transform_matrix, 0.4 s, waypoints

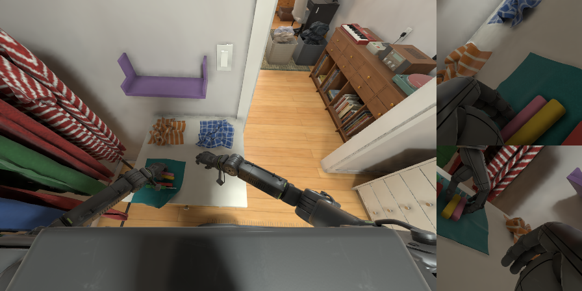R 434 88 887, 16 30 -94, 44 83 34, 30, tips 13 18 105, 18 61 105, 3 61 105, -11 61 103, -23 62 91. L 403 289 836, 1 0 -100, -96 26 -1, 28, tips 13 -19 105, 17 -60 106, 3 -59 105, -11 -59 102, -23 -55 92. Base. Head 0 57. Camera 130 18 1548, 53 -1 -84, 0 -100 1
right matrix: -0.883 0.441 0.160 0.434 0.469 0.831 0.298 0.088 -0.001 0.338 -0.941 0.887; gripper: 0.030; thumb: 0.013 0.018 0.105; index: 0.018 0.061 0.105; middle: 0.003 0.061 0.105; ring: -0.011 0.061 0.103; little: -0.023 0.062 0.091
left matrix: -0.263 -0.965 0.007 0.403 -0.965 0.263 -0.002 0.289 0.000 -0.008 -1.000 0.836; gripper: 0.028; thumb: 0.013 -0.019 0.105; index: 0.017 -0.060 0.106; middle: 0.003 -0.059 0.105; ring: -0.011 -0.059 0.102; little: -0.023 -0.055 0.092
base: 0.000 0.000 0.000
head: 0.001 1.000

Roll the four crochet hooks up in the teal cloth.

right matrix: -0.883 0.441 0.160 0.434 0.469 0.831 0.299 0.088 -0.001 0.340 -0.941 0.887; gripper: 0.031; little: -0.023 0.063 0.091
left gripper: 0.013; thumb: 0.013 -0.033 0.102; index: 0.017 -0.052 0.104; middle: 0.003 -0.056 0.104; ring: -0.010 -0.057 0.102
